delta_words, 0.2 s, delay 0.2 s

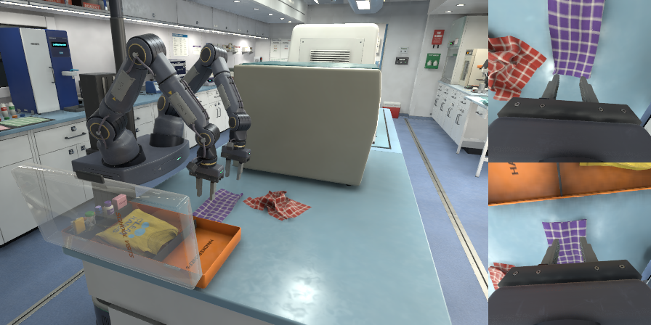R -128 482 981, -7 99 9, -92 -10 37, 40. L -38 482 1163, -11 99 -3, -92 -9 38, 40. Base. Camera 579, 1 34 94, 100 -2 0

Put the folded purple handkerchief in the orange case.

R left 1 L right 0 tipaway 0 B500500500
